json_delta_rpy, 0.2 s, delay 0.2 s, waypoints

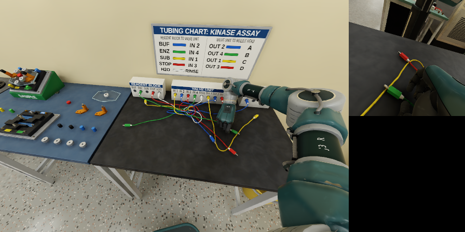R 472 -373 5, -19 -17 -97, -74 67 3, 9, tips 17 29 106, 18 64 108, 6 43 74, -10 41 64, -21 39 57. Base. Head -12 46. Camera 133 -21 530, 68 -14 -72, -20 -98 0

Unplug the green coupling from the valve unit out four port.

{"arm": {"position": {"x": 2.6, "y": 10.2, "z": 23.7}, "rotation": {"roll": -0.2, "pitch": -0.1, "yaw": 5.3}, "grip": 0.11, "thumb": {"thumb_x": -0.1, "thumb_y": 0.1, "thumb_z": 0.0}, "index": {"index_x": 0.5, "index_y": -0.4, "index_z": -0.5}, "middle": {"middle_x": 0.0, "middle_y": 0.2, "middle_z": -0.2}, "ring": {"ring_x": 0.0, "ring_y": 0.0, "ring_z": 0.8}, "little": {"little_x": -0.1, "little_y": 0.0, "little_z": 1.6}}, "base": {"forward": -0.1, "left": -0.3, "turn_left": 0.0}, "head": {"pan": -0.4, "tilt": 0.0}}
